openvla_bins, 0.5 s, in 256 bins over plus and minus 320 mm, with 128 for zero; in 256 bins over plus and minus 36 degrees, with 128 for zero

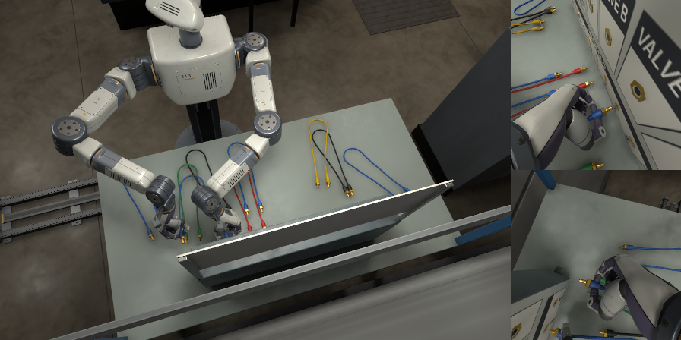R -249 225 1261, 64 55 54, -77 43 47, 3, tips 18 33 107, 20 57 109, 7 45 63, -10 43 55, -22 42 51. L -106 244 1311, -22 79 58, -87 10 -48, 4, tips 20 -33 107, 20 -58 107, 6 -45 62, -10 -43 56, -22 -42 50. Base. Camera 1350, 2 -39 -92

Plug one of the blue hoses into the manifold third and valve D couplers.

128 128 128 128 128 128 0 129 128 128 128 128 128 128 128 128 128 128 128 128 128 128 129 132 126 128 131 132 0 128 128 128 128 128 128 128 128 128 128 128 128 128 128 128 128 128 128
